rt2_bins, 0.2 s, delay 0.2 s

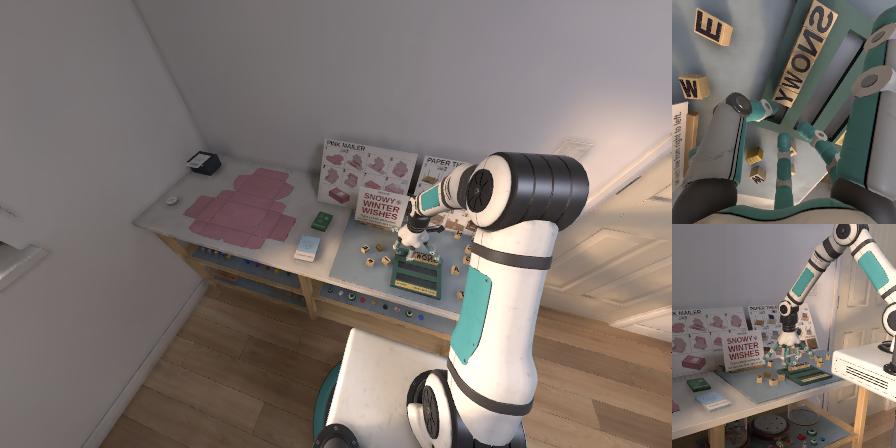R 549 76 65, -1 -8 -100, -87 50 -3, 36, tips 0 -27 147, 113 -37 129, 16 21 146, -15 21 147, -111 -36 131. Base. Camera 15 210 828, 59 19 -78, 30 -95 0

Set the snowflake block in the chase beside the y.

0 114 155 128 133 125 57 196 128 128 128 128 128 128 128 128 128 128 128 128 128 128 128 128 128 128
